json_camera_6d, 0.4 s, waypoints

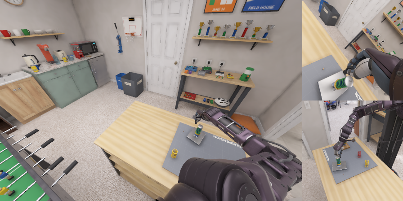R 326 140 718, 1 75 66, 17 -66 74, 4, tips 12 30 104, 20 47 105, 5 47 105, -8 35 47, -18 35 43. Base. Head -42 38. Camera 752, 0 -78 -62
{"arm": {"position": [0.326, 0.140, 0.718], "rotation": [-0.986, -0.102, 0.135, 0.169, -0.655, 0.736], "gripper": 0.004, "thumb": [0.012, 0.030, 0.104], "index": [0.020, 0.047, 0.105], "middle": [0.005, 0.047, 0.105], "ring": [-0.008, 0.035, 0.047], "little": [-0.018, 0.035, 0.043]}, "base": [0.000, 0.000, 0.000], "head": [-0.732, 0.667]}

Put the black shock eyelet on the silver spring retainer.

{"arm": {"position": [0.359, 0.151, 0.701], "rotation": [-1.000, 0.009, -0.007, -0.012, -0.693, 0.721], "gripper": 0.000, "thumb": [0.014, 0.040, 0.100], "index": [0.019, 0.042, 0.103], "middle": [0.005, 0.042, 0.103], "ring": [-0.008, 0.035, 0.048], "little": [-0.018, 0.034, 0.044]}, "base": [0.000, 0.000, 0.000], "head": [-0.721, 0.669]}
